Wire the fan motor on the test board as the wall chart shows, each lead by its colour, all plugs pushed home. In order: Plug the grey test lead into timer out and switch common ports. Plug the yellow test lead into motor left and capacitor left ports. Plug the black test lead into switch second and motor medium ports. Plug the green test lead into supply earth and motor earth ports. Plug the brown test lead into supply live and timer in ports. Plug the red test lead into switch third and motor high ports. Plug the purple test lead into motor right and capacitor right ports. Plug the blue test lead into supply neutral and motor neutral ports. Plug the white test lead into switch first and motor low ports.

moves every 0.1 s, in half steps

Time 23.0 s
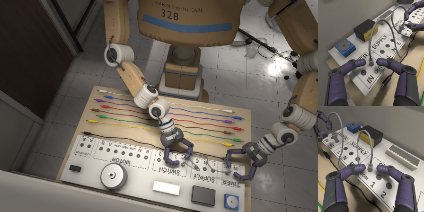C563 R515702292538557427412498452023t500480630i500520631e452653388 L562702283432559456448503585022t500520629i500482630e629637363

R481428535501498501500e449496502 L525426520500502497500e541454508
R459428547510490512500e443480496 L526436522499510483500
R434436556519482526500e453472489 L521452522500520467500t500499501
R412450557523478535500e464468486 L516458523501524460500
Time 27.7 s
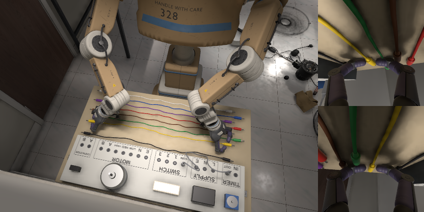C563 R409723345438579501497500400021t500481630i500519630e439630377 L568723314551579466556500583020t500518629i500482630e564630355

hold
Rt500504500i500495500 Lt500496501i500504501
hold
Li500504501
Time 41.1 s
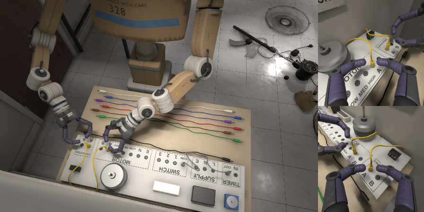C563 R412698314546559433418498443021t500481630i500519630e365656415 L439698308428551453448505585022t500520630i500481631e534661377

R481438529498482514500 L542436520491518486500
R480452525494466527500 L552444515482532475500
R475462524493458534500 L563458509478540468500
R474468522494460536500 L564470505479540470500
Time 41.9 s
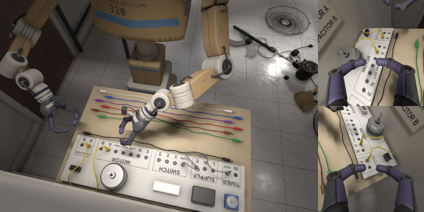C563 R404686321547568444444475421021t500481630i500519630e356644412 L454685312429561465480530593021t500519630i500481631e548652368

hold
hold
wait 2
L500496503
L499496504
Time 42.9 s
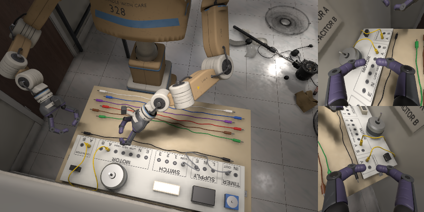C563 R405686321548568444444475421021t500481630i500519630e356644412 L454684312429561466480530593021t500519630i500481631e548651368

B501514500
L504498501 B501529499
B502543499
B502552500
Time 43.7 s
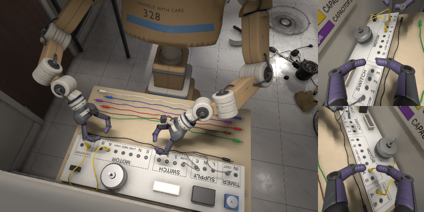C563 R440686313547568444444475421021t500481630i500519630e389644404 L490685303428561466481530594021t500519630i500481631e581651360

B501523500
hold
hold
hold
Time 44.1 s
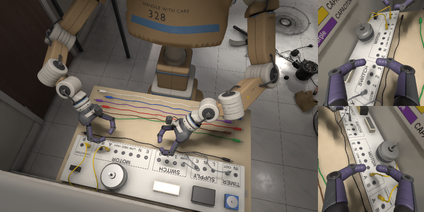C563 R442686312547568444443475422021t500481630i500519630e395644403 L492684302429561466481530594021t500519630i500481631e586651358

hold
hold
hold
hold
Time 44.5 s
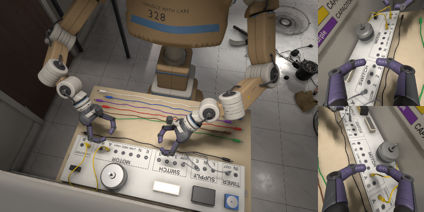C563 R443686312547568444444475421021t500481630i500519630e395644403 L493685302429561466481530594021t500519630i500481631e587652358

hold
R483502509496482516500 L530500497490516488500
R468506514494466530500 L561504493481534474500
R464506516493460537500 L572506490478540468500
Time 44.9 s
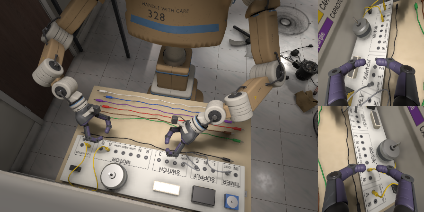C563 R438687314546573449461465415021t500481630i500519630e394641402 L501686301432567471500540592021t500519630i500481631e590648356

R462508514493458537500 L572508490476540467500
R461508516493458537500 L570508492476540467500
R462510517493458537500 L569510493476542467500
R462512517494460538500 L569510493476542467500
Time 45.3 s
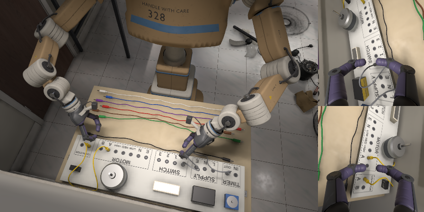C563 R429690317539582458501454411021t500481630i500519630e392634399 L516689299441578477538551577021t500519630i500481631e595639353

R464512516494460538500 L569510493478540468500
R467512515493460537500 L566512493479538467500
R467514515493460537500 L566514493477540465500
R467516515494460536500 L565514495476540467500
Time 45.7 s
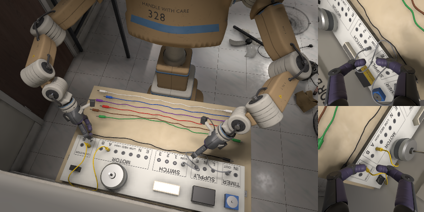C563 R421694319527589464540455420021t500481630i500519630e392629397 L530692297455587479570549552021t500519630i500481631e598632351

R467518515493458537500 L568516495476540467500
R467520515494458538500 L568518495476540467500
R469520515493460537500 L564520496478538468500
R471526514493460537500 L563524493476540467500
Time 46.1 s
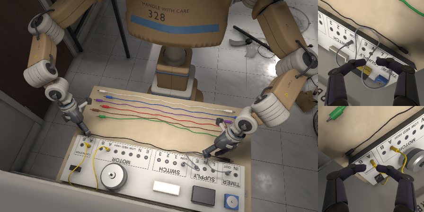C563 R413699322512593465573468440021t500481630i500519630e391628398 L545697296470592474592535519021t500519630i500481631e603629351

R472530515493460537500 L562526495476540467500
R478530512493460537500 L559530495478538468500
R481532512493460537500 L554534498476538470500
R486534509493462534500 L542542498476538470500
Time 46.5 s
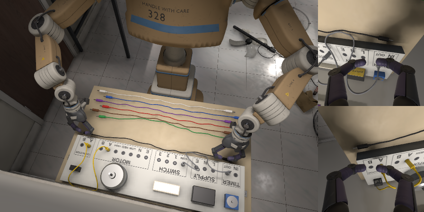C563 R408707324498592462594488467021t500481630i500519630e390630400 L558705294483592465598513487021t500519630i500481631e609630354

R495532506493468529500 L530542500481532474500
R497522506495478520500 L517532502487522482500e500508503
R499510504498488511500 L509514503493510490500
L504504501496504496500
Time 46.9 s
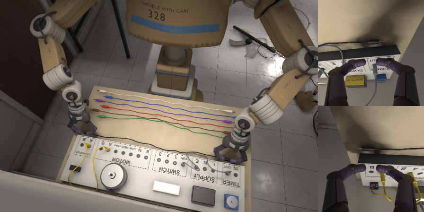C563 R407712324492591458598500482021t500481630i500519630e390632401 L561711294489591459596499472021t500519630i500481631e610631355

hold
hold
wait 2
R497518503500502500500 L503518503
R497538503500504500500 L503538503501498501500
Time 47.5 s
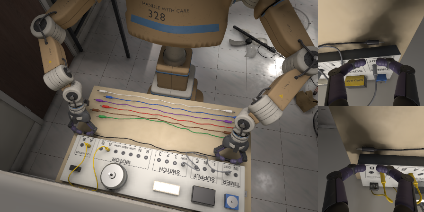C563 R407713324492591458598500481021t500481630i500519630e390633401 L561713294489591459596499472021t500519630i500481631e610633355

R499542501 L501542501
R499538501 L499542504
R500526500 L497544506t500503505
R503516503 L500522500t500501502
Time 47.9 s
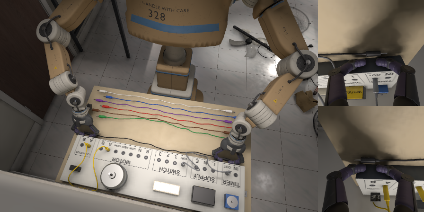C563 R406722324492591459598500480021t500481630i500519630e392637401 L562722294489591460596500473020t500518629i500481631e608637356

R505504515499494501500e493496505 L503504514499506501500
R508498529500486500500 L504498528499514501500
R511496541499480499500 L506494541500520500500
R513498548500476500500 L507496548500524500500
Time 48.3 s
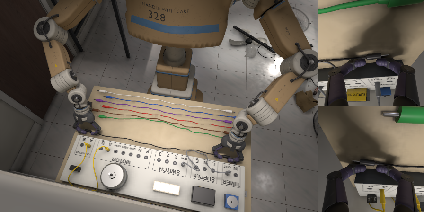C563 R408723329495590458599500489021t500481630i500519630e388636405 L562722299485591460593500464021t500519630i500481631e613637358

R512498549500476500500 L507498548500526500500
R511496541500478500500 L507498542500522500500
R507494522500486500500 L504494525500512500500
R503492508 L502490507
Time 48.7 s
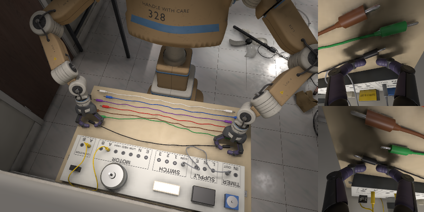C563 R410722337501590457600501504021t500481630i500519630e384635411 L563722307480591463587499451021t500519630i500481631e619636362

R499480499 L500478497501502501500
R498470496500504500500 L498470496500498500500
R501472499500522500500 L499474499499476499500e491488489
R503482503499544501500 L499482504497454500500
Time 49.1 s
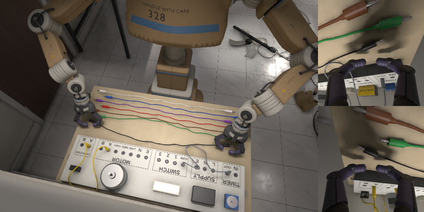C563 R410718337498590457600501497021t500481630i500519630e384633410 L563718306482590461590499457021t500519630i500481631e619634361

R503486503497552503500 L497486503496446499500
R503486503497554503500 L499488504496444499500
R503488503497554503500 L499486504496444499500
R503488503497554503500 L499488504497444497500
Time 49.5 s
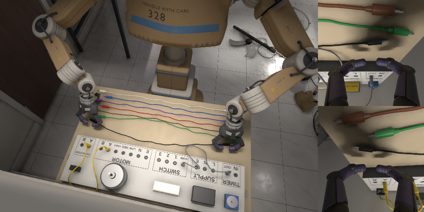C563 R410716337480589460591501459021t500481630i500519630e389636404 L563715306500589455600499497021t500519630i500481631e612636358

R503488503497554503500 L500488503497444497500
R502488504499554504500e552500444 L499488504497442497500e422492469
R502488504499554504500e556484440 L500488506497442497500e417472464
R502490504499554504500e558470437 L500488506497442497500e412454462
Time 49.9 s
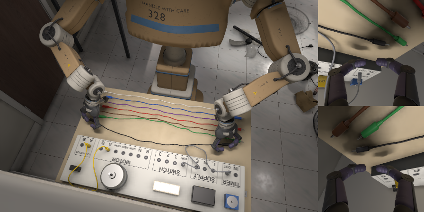C563 R410714338465588469568501426021t500481630i500519630e398636394 L563713307519588457592498538021t500519630i500481631e598635352

R502492507499554504500e560456435 L505490507497442497500e411444467
R499490510499554504500e563448438 L507490507496442496500e410448476
R496488510499556504500e565454448 L509490505496442496500e416460488
R496490510497554503500e566468458 L506490505497444497500e421472494
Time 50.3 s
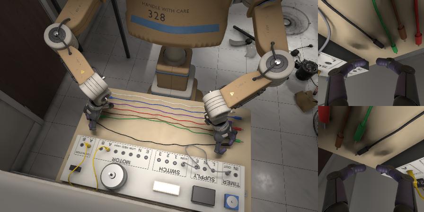C563 R409713339453587485533501406021t500481630i500519630e411626382 L565712308538586467568499573021t500519630i500481631e580625346

R497494509497550503500e562482468 L505494507497448500500e429484500
R499496507497544503500e556492475 L505496507497454500500e442494506
R502496507499530501500 L503496506499468499500e455500507
R502496507500516500500 L503496506499484499500
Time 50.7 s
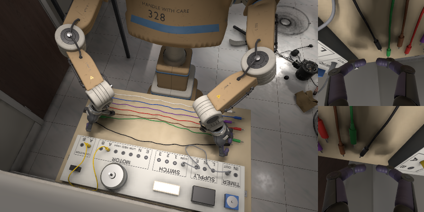C563 R408712340449586498502499400021t500481630i500519630e421623378 L566712309547586479540500591021t500519630i500481631e569622347

R500498506500506500500 L503496506500494500500
L502498504500498500500
hold
hold
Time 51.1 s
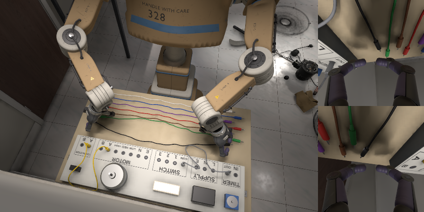C563 R408712341448586500499499400021t500481630i500519630e421624378 L566712309548586480538500593021t500519630i500481631e568622347

hold
hold
hold
L504496504
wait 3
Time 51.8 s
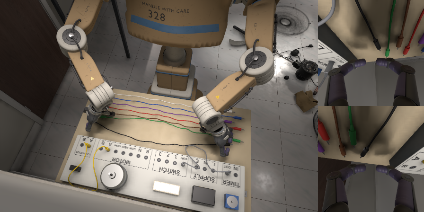C563 R408712341449586500499500400021t500481630i500519630e421624378 L567712309548586480538500593021t500519630i500481631e569622347

R503506514500502506500e517500497 L501508517498498496500
R508516524500504508500e529504492 L498518528497496492500e469514510
R509522525500506508500e537514493 L500526527497496492500e462518511
R508526518500504508500 L498530520497496492500e460528517
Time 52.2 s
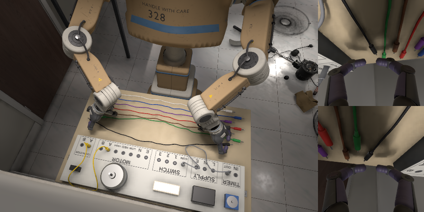C563 R409716344445583501497500400021t500481630i500519630e426625377 L566716313552583480536500593021t500519630i500481631e564625348

R505530510500502511500 L501534514495498490500
R500532506500502511500 L500532506494500489500
R500524503500500508500 L500522503
R500512503 L500512503
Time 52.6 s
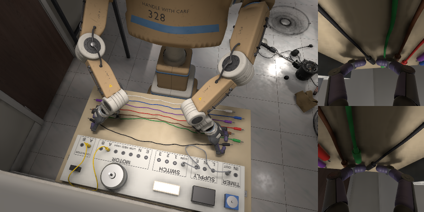C563 R410723345439579503496500400021t500481630i500519630e434632377 L566723314558579478535500594021t500519630i500481631e557632352

R502504504 L502506504500500500500
hold
Rt500500501
hold
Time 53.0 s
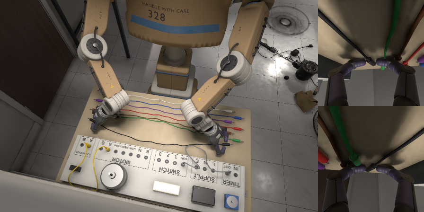C563 R410723345438579502496500400020t500481629i500519630e435633377 L566723314558579479535500594021t500519630i500481630e556633353

Rt500499501
Ri500500501
hold
Rt500499501
Rt500504501i500495501 L502500504t500495500i500505500
Ri500495500
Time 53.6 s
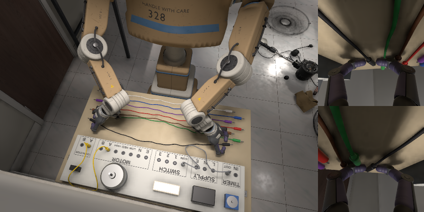C563 R410723345438579502496500400019t500482630i500518631e435633377 L566723314558579479535500594020t500518630i500482630e556633353

Rt500504500i500495500
R500500503t500503500i500495500 Lt500497500i500505500
Rt500503500i500495500
Rt500501499i500495498 Lt500502500i500501500
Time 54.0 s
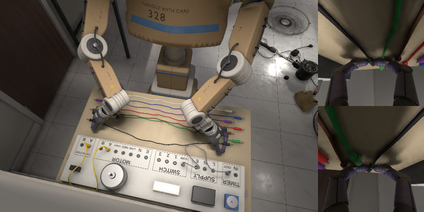C563 R410723345438579502496500400010t500486630i500513631e435633377 L566723314558579479535500594011t500515630i500487630e556633353

Rt500508494i500485490 L501498501t500494496i500511494
Rt500515489i500476481 Lt500486492i500521486
Rt500517488i500475481 Lt500481488i500527479
Rt500518488i500474482 Lt500483489i500524483
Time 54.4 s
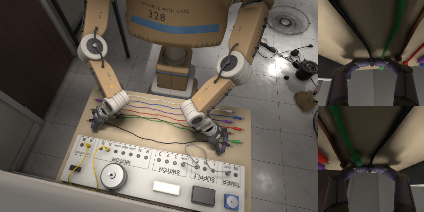C563 R410724345438579502496500400007t500486629i500510629e435633377 L566723314558579479535500594008t500514629i500490629e556633353

Rt500519488 Lt500481487i500526480
Ri500474481 Li500527480
hold
Lt500481487
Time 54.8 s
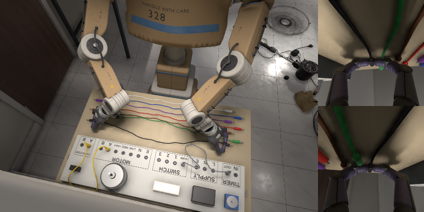C563 R410723345438579502496500400007t500487629i500511630e435633377 L566723314558579479535500594007t500513630i500489629e556633353

R502496507499500499500 L505494507
R507474522495502490500 L507474522500498508500
R511448538492504482500 L507448539501496520500i500527480e579432459
R515438552491504475500t500517488i500475481e401428512 L508438553501496528500t500484489i500524484e596418461
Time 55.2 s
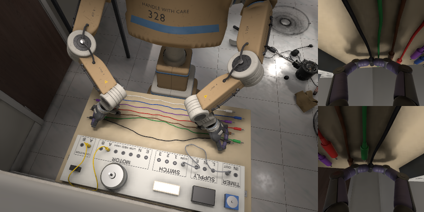C563 R411719349444583500495497400007t500487630i500511630e424626377 L567718318552583479534502594007t500513630i500489630e565626348

R517452570492500465500t500518486i500473479e385436533 L514450570506498538500t500482487i500526481e621434476
R522466583490498455500e368454560 L517464581509500546500t500480486i500528478e648454493
R527472580487498450500 L510472580508502551500e650468511
R531472572484500450500 L502472578506500552500
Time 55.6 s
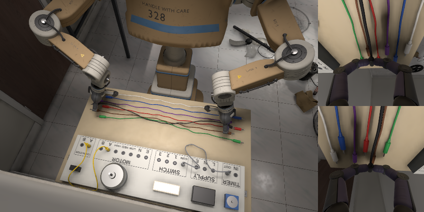C563 R416711364471595492494490401006t500487630i500511630e398616389 L568711333524595482533510594007t500513630i500489630e594614346

R536466558480504448500 L484468570503496555500i500529477
R542462537478510450500 L467462554502490554500
R548456507480516451500 L447456527501482552500
R553450478481522453500 L429450503502476551500
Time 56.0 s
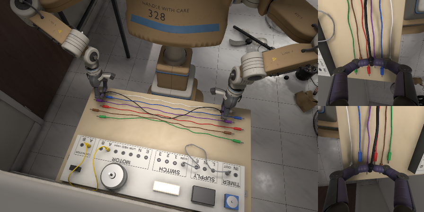C563 R426704371505597477481479404006t500487630i500511630e379614410 L560703345487597482519521596007t500513630i500489631e618613356

R552448453483524454500 L417450480503474549500
R551450436484524455500 L411450467505474548500
R550452426487524458500 L409452454506476544500
R545456419489522459500e504502490 L409454448504478539500e484504491
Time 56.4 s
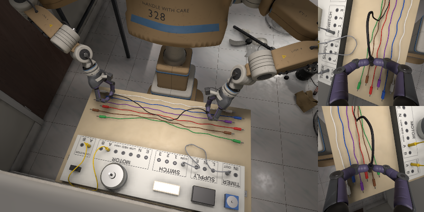C563 R438693358530589464457479412006t500487630i500511630e376615416 L541693338459589479494520598007t500513630i500489631e621614358

R542460414490520464500 L412458442504478537500
R539462411489518468500 L411462437504482534500
R537466404489516471500 L410466430503486532500
R534472401489512474500 L414472425501488528500
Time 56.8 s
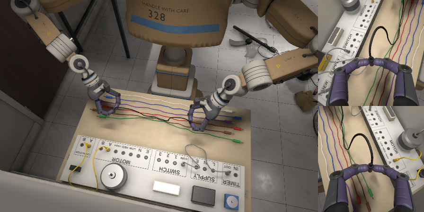C563 R447686338544577454442486420007t500487630i500511630e380617410 L521685323442577476477513596007t500513630i500489631e614617353

R531480396489508476500 L418478418498490528500
R524490394488508478500e540524448 L423490415498492528500e444546487
R520508393486508476500e548534449 L430506411498492528500e437572494
R515526399488508478500 L440528415498490526500e434580501
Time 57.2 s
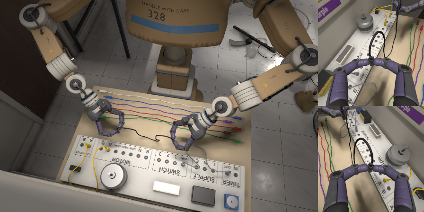C563 R453684314554564446435492424007t500487630i500511630e388622399 L503684304429565472469507595007t500513630i500489631e601627350

R505554433491506483500 L465556440498492520500
R500568462491506489500 L484568464498494514500
R498552485493504493500 L495550485497496509500
R500526494 L498526496496498504500
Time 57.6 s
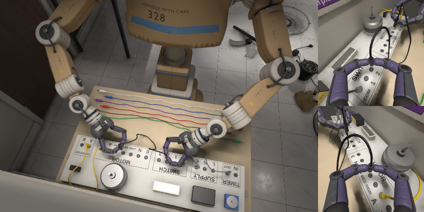C563 R454696303558556442432495427007t500487630i500511630e397633394 L498696294424557469465503593007t500513630i500489631e593638352

R500508500t500517488i500475482 L501510499t500482487i500527479
R501500501t500513491i500480487 Lt500485490i500523484
Rt500510493i500485491 Lt500489493i500518489
Rt500508494i500487493 Lt500491494i500515490
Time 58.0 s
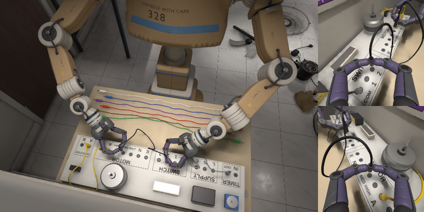C563 R454698303558556441432494427007t500487630i500511630e397634394 L498697294424556468464504593007t500513631i500489631e592639352

hold
hold
R499512501504502501500 L501512501501500501500
R497528500509500503500 L503528500504500501500
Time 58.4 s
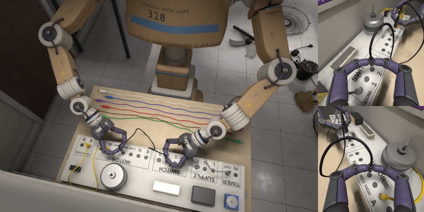C563 R453699303558557441431495427007t500487630i500511630e398634394 L498699294423556468464504593007t500513630i500489631e591640352

R500528500506500503500 L504530501
R501522501 L503524503
R502514504 L502514504
R502510504 L502510504
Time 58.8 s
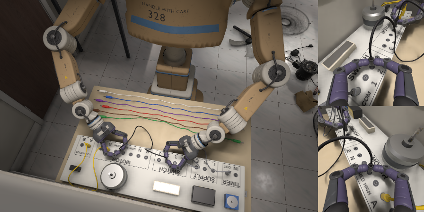C563 R453705302557559443432496427007t500487630i500511630e401637392 L498705293423556469464502593007t500513630i500489631e589643353

R500508503 L501508501
R501506501 L501508501
Rt500510495i500485492
Rt500511494i500484490
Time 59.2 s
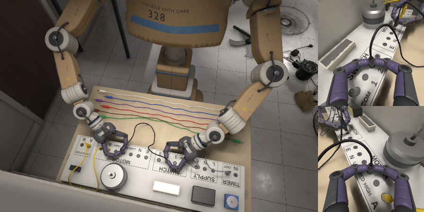C563 R453706302557559443431496427007t500487630i500511630e402638392 L499706293423556469464502593007t500513630i500489631e588644354

Rt500513493i500481488 Lt500488492i500518488
R500500503t500514491i500478486 Lt500486491i500521486
Rt500516489i500476483 Lt500484489i500523483
Rt500518488i500473480 Lt500482488i500526481
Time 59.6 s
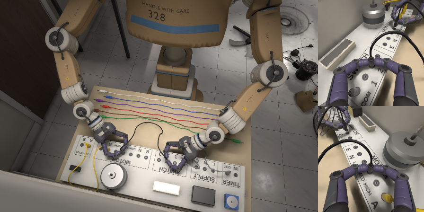C563 R453707302557559443431496427007t500487630i500510630e402638392 L499706293423556469464503593007t500513630i500489631e588644354

Rt500520486i500471477 Lt500480485i500529477
R500504503 L503504503i500529476
R499510504 L503510503501500499500t500480485
R499514504 L503514503503500497500
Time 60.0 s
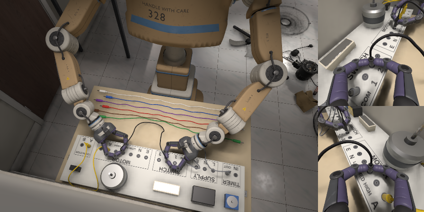C563 R453707303557559443431496427007t500487630i500510631e402638392 L499707293423556469464502593007t500513630i500489631e587644354

R499516504 L504518504501498496500
R497518506 L504518504501498496500
R497524506 L507522504
R497528506 L507526504
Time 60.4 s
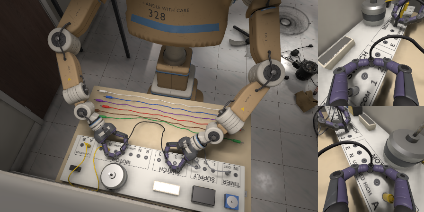C563 R453709303557558442432495427007t500487630i500511631e404640392 L499709294425558469464503593007t500513630i500489631e586644354

R497530506 L504530504
R497524506 L504522504
hold
hold
